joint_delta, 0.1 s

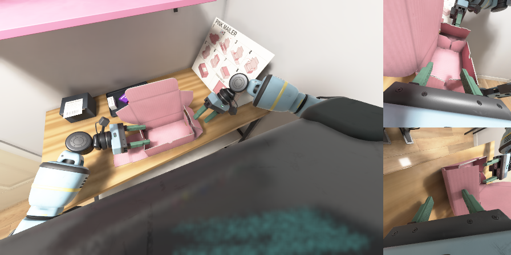R joints 60 54 -52 98 102 -64 25, 464 -208 866, 1 71 -71, 0 71 71, 70. L joints 47 26 -35 89 98 -64 110, 479 47 868, 2 -94 -35, -100 -2 0, 66. Torso joints 454. Base. Camera 147 -27 1356, 50 -21 -84, -38 -92 0

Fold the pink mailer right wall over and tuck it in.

R508468489506476507531495 L497500493490492496495502 T499 B500500500
